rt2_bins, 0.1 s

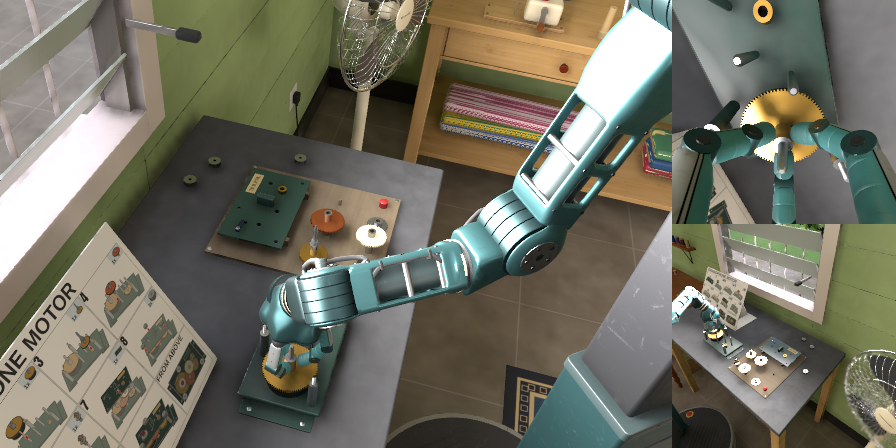R 166 393 69, 1 1 -100, -99 -10 -2, 17, tips 0 -18 150, 14 8 151, -15 9 151. Base. Camera -334 617 892, 63 -34 -70, -40 -91 9

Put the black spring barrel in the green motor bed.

0 128 128 135 128 128 128 222 128 128 128 130 128 129 127 128 129 128 128 128
